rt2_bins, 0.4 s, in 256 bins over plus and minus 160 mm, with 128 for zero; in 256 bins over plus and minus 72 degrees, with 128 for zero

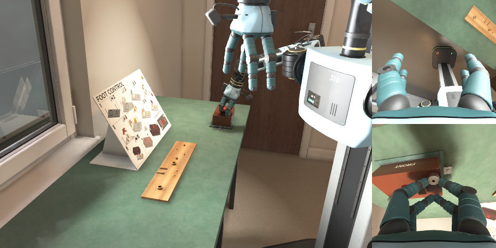R 205 -550 80, 25 -19 -95, 61 79 0, 14, tips 18 -16 131, 19 15 130, -19 5 127, -19 -5 127. L 468 186 452, 0 0 -100, 0 -100 0, 112, tips 19 66 131, 19 -66 131, -19 -66 131, -19 66 131. Base. Camera 760 778 617, -25 -89 -39, -97 26 2

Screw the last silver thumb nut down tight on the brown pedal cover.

0 128 128 128 128 128 129 201 128 111 133 129 151 137 128 144 134 128 112 134 128 128 128 128 128 128 0 128 128 128 128 128 128 128 128 128 128 128 128 128 128 128
